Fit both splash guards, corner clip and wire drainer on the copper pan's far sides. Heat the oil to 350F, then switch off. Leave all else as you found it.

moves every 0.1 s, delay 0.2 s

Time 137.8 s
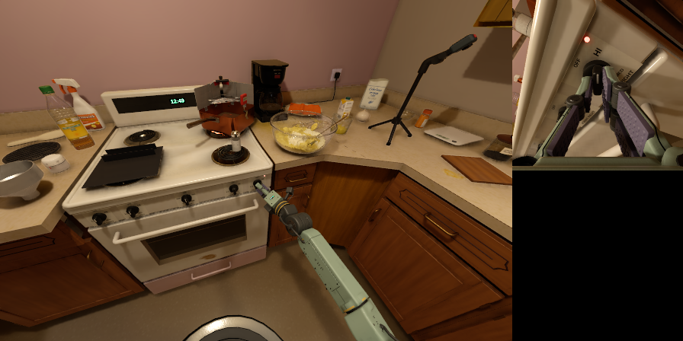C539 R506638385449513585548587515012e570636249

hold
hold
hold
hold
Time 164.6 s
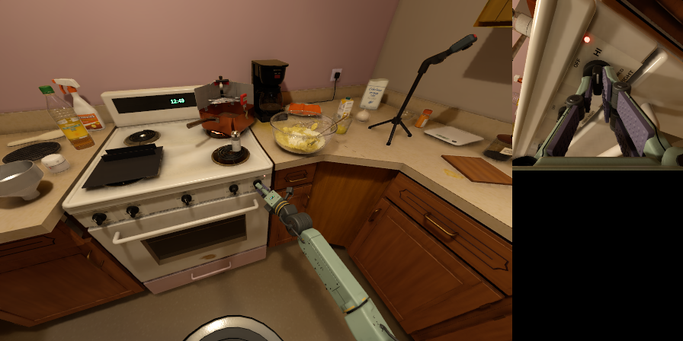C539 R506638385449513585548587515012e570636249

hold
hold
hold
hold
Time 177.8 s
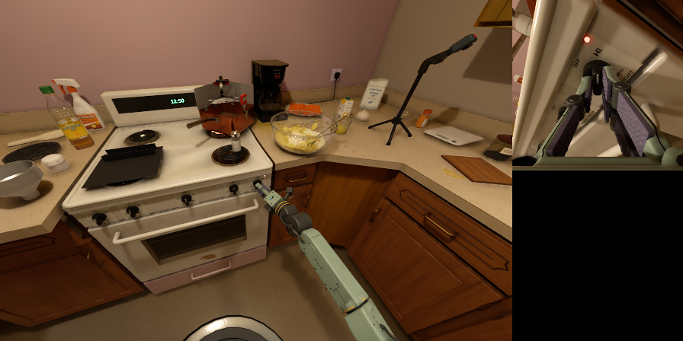C539 R506638385449513585548587515012e570636249

hold
hold
hold
hold
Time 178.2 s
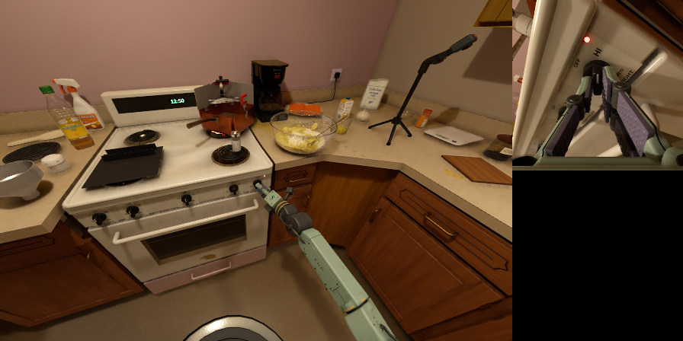C539 R506638385449513585548587515012e570636249

hold
hold
hold
hold
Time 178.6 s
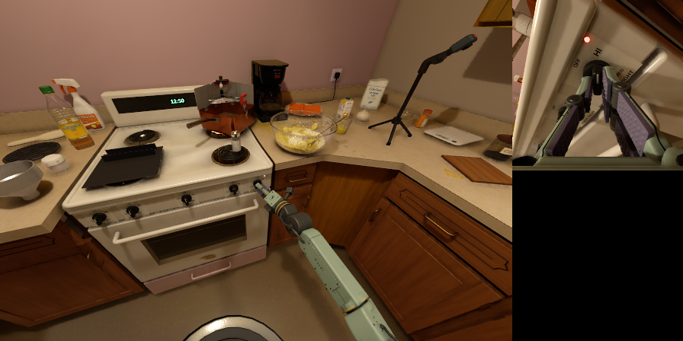C539 R506638385449513585548587515012e570636249

hold
hold
hold
hold
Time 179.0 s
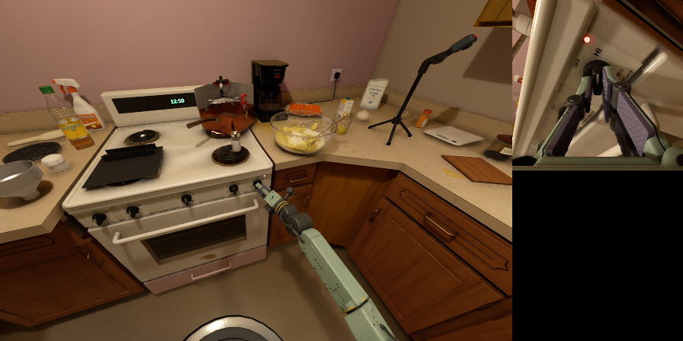C539 R506638385449513585548587515012e570636249

hold
hold
hold
hold
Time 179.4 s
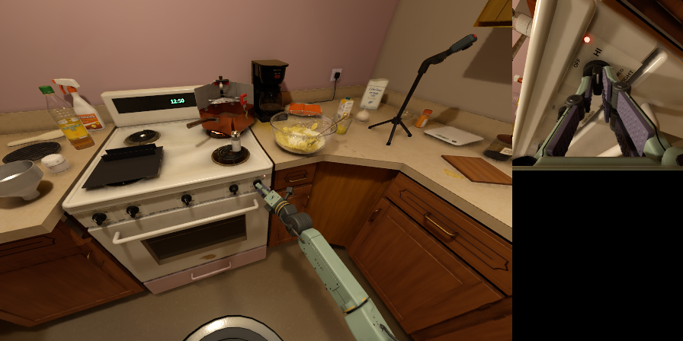C539 R506638385449513585548587515012e570636249

hold
hold
hold
hold
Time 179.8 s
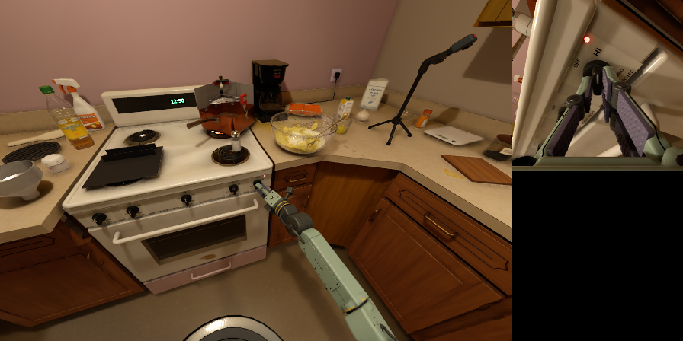C539 R506638385449513585548587515012e570636249

hold
hold
hold
hold
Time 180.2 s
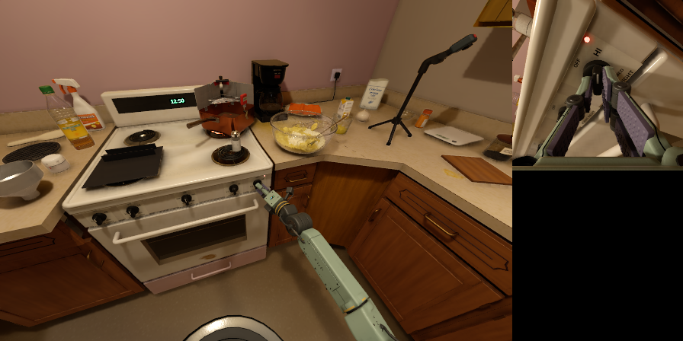C539 R506638385449513585548587515012e570636249

hold
hold
hold
hold
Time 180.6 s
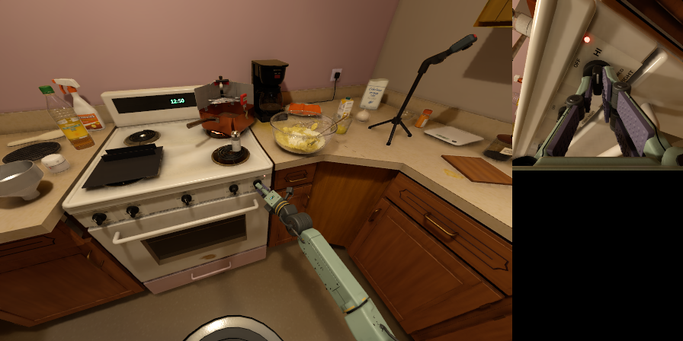C539 R506638385449513585548587515012e570636249

hold
hold
hold
hold
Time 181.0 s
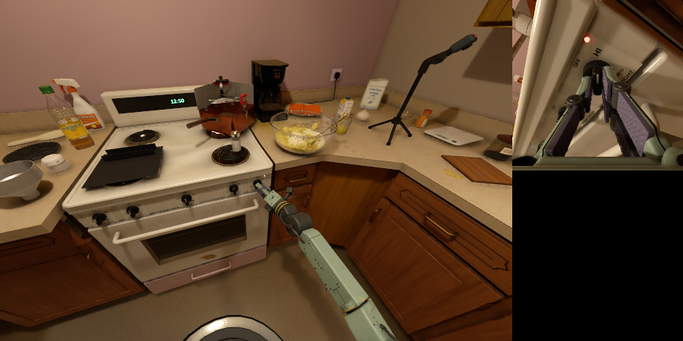C539 R506638385449513585548587515012e570636249

hold
hold
hold
hold
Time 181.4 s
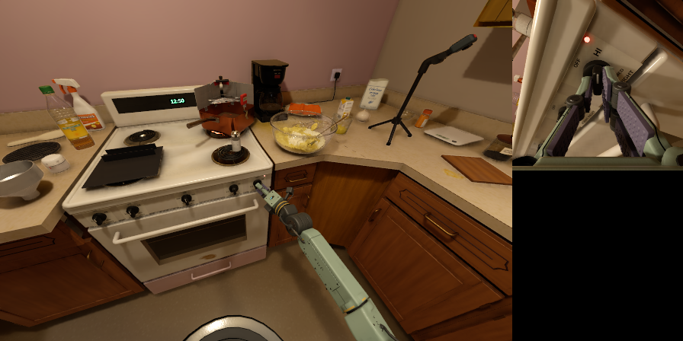C539 R506638385449513585548587515012e570636249

hold
hold
hold
hold
